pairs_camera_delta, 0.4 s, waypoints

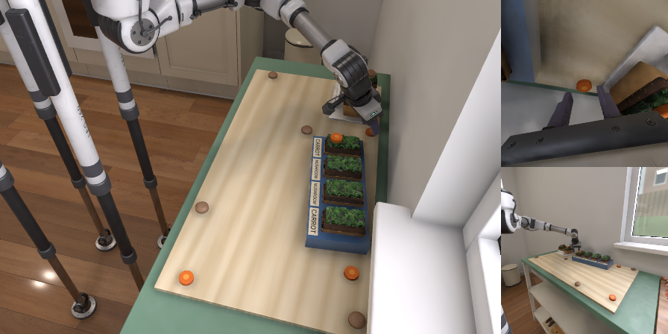R 331 -116 1093, 44 50 75, -36 -66 65, 43. Base. Camera 1545, 0 -70 -71

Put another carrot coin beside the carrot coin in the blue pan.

position x=+5 y=+6 z=+9 rotation rx=+0.0 ry=-0.3 rz=+0.0 grip=-3 | base forward=+0 left=+0 turn_left=+0.0
